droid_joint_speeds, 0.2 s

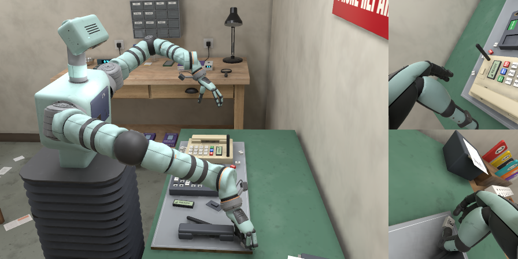R joints 88 53 -108 67 85 -70 124, 628 -380 19, 0 0 -100, 56 -83 0, 16, tips 14 19 91, 14 59 91, 6 36 63. L joints 93 89 -81 118 101 -58 46, 492 252 216, 0 0 -100, -91 42 0, 81, tips 13 10 103, 18 -89 104, 3 -90 105. Torso joints 259. Base. Camera 578 -1141 756, -10 90 -43, 99 10 -3

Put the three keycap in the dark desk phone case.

[-0.02, -0.02, 0.00, -0.04, 0.00, 0.01, -0.01, 0.79, 0.000, 0.000, 0.000, 0.000, 0.000, 0.000, 0.000, 0.000, 0.000, 0.00, 0.00, 0.00, 0.00, 0.00, 0.00, 0.00, 0.00, 0.000, 0.000, 0.000, 0.000, 0.000, 0.000, 0.000, 0.000, 0.000, 0.000, 0.000, 0.000, 0.00]
